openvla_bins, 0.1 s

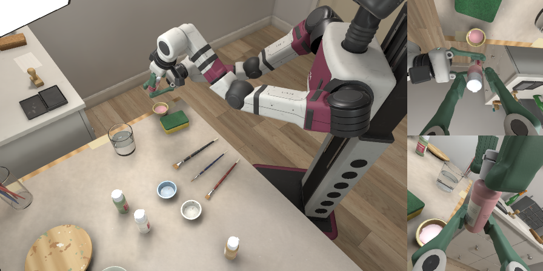R -200 -170 1060, -79 55 -29, -59 -80 9, 24. L -161 -201 989, -34 28 90, -55 72 -43, 40. Camera 819, 1 -63 -78

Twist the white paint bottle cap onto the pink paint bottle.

128 128 128 128 128 128 43 128 127 127 123 127 127 103
